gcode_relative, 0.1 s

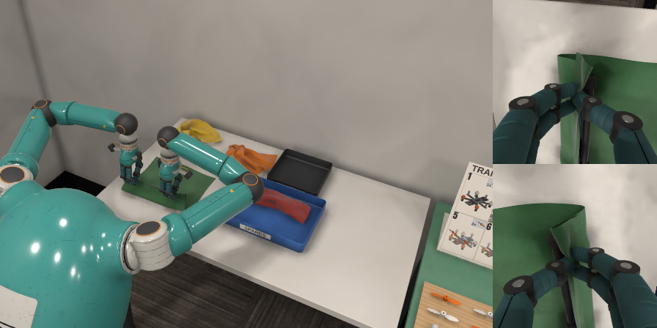R 436 -76 55, -1 0 -100, -100 4 1, 0, tips 0 -7 144, 12 4 146, -12 2 146. L 434 78 57, 0 0 -100, 100 0 0, 0, tips 0 5 145, 12 -5 146, -12 -6 147. Base. Camera -546 -745 1163, 71 29 -64, 42 -91 5

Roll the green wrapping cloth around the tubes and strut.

T1 G91 G1 X4.4 Y0.8 Z0.6
T2 G91 G1 X4.3 Y-0.6 Z0.0 A-0.4 B-0.3 C-0.5 S0.0
